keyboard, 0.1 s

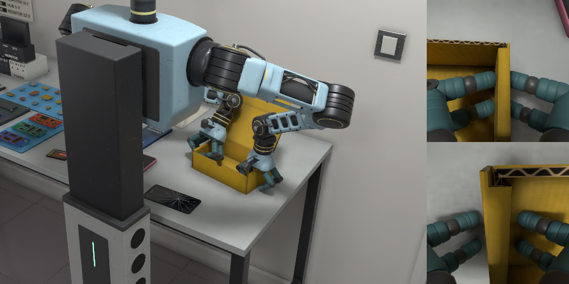R 182 989 1463, -4 100 4, -77 -6 64, 38, tips 19 -26 111, 19 27 112, -19 27 112, -19 -27 111. L 0 968 1564, -43 79 -44, -77 -7 63, 5, tips 19 13 107, 19 -8 106, -19 -10 107, -19 13 107. Base. Camera 986, 2 50 87, 100 -5 0

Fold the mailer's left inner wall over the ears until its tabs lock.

R> z6 L> x5
